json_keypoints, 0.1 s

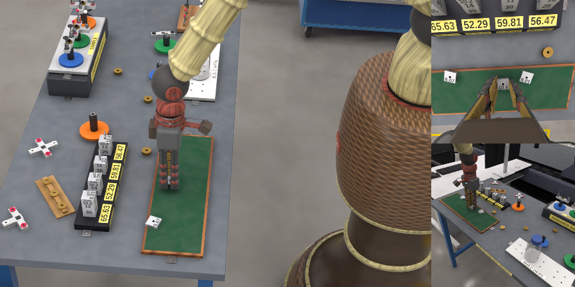R 618 155 35, 0 0 -100, -4 -100 0, 27. Camera 529 1379 1231, -1 -75 -66, -100 -3 4
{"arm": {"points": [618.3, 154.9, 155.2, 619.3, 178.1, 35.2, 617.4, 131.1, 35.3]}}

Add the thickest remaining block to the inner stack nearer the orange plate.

{"arm": {"points": [632.6, 152.2, 180.6, 633.5, 171.0, 60.5, 632.0, 133.0, 60.6]}}
